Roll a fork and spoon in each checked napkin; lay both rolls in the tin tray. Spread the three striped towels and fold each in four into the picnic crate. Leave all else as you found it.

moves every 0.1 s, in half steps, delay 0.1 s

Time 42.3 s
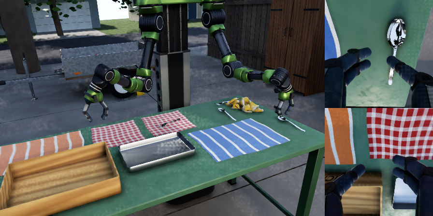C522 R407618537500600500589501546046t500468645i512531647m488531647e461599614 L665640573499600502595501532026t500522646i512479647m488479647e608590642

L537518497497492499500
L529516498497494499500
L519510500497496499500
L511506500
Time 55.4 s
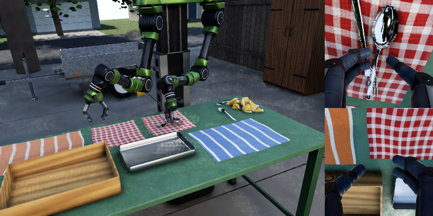C522 R407618537500600500589500546046t500468645i512531647m488531647e461599613 L503650585497600506544507410024t500521645i512480647m488480647e555599661

L508478510495504498500t500503500i500497500m500497500
L508480512493506498500
L512480515493506498500t500502500i500498500m500498500
L514480521493508498500
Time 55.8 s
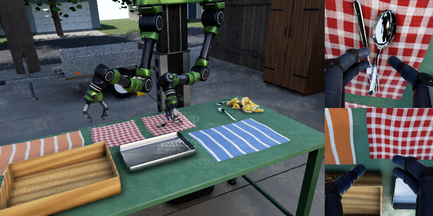C522 R407618537500600500589500546046t500468645i512531647m488531647e461599613 L504647586498600504542504409031t500525645i512477647m488477647e557599663

L514482527495506498500t500501500
L511488524
L507492514497502499500
hold
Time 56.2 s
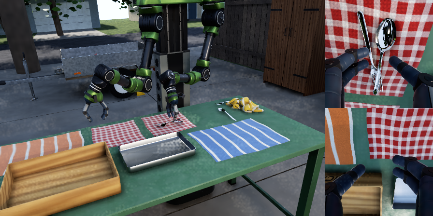C522 R407618537500600500589500546046t500468645i512531647m488531647e461599613 L506644589499600500538501408033t500526645i512475647m488475647e559601667

hold
hold
Lt500504500i500496500m500496500
L501500504
L502502506t500507500i500493500m500493500
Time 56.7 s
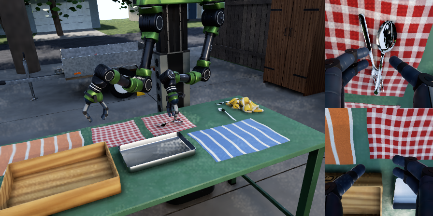C522 R407618537500600500589500546046t500468645i512531647m488531647e461599613 L506644590500600500538500408035t500527646i512475647m488475647e560602667

L503502508t500503500i500497500m500497500
L503504508t500507500i500492500m500492500
L503504508t500503500i500496500m500496500
L504506505t500507500i500492500m500492500
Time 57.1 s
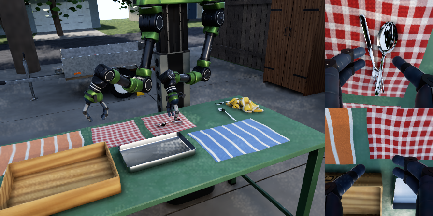C522 R407618537500600500589501546046t500468645i512531647m488531647e461599613 L506645590500600500538500408047t500533646i512469647m488469647e560602668

L504508505t500503500i500497500m500497500
L504510505t500506500i500494500m500494500
L502510506i500497500m500497500
L501510504i500497500m500497500
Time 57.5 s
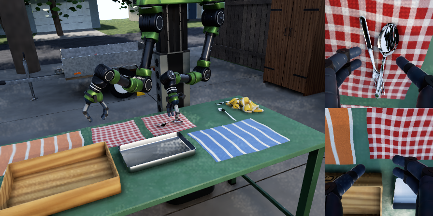C522 R407618537500600500589500546046t500468645i512531647m488531647e461599613 L507646591500600500538500408059t500539646i512462647m488462647e561602668

L501512504m500498500
L501518502
L501522502
L501522502
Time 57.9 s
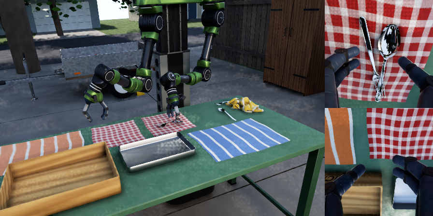C522 R407618537500600500589500546046t500468645i512531647m488531647e461599613 L507648591500600500538500408065t500542646i512460647m488459647e561602669

L501520502
L501514502
L501508502t500499500i500500499m500501500
L503502501
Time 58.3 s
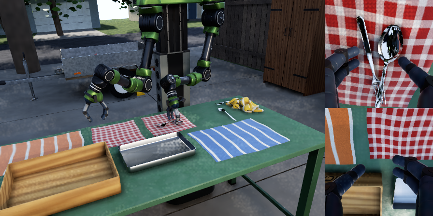C522 R407618537500600500589500546046t500468645i512531647m488531647e461599613 L507652591500600500538500408065t500542646i512460647m488459647e561602669

Lt500497500i500502500m500503500
L504500499t500496500i500503500
L503498497t500497500m500503500
L502498495t500498500
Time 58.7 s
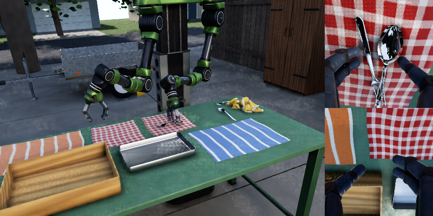C522 R407618537500600500589500546046t500468645i512531647m488531647e461599613 L507652591500600500538500408061t500539646i512461646m488461647e561602669

L502498495t500495500i500504500m500504500
L504500494i500505500m500505500
L504500494t500495500i500505500m500505500
L504498494t500496500i500505500m500505500
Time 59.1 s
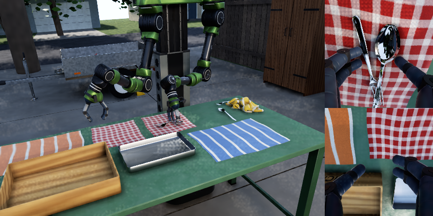C522 R407618537500600500589500546046t500468645i512531647m488531647e461599613 L507652590500600500538500408053t500535646i512465646m488465647e561602668

L504498494i500502500m500502500
Lt500494499i500504500m500505499
Lt500499500i500502500m500502500
Lt500501500i500501500m500501500
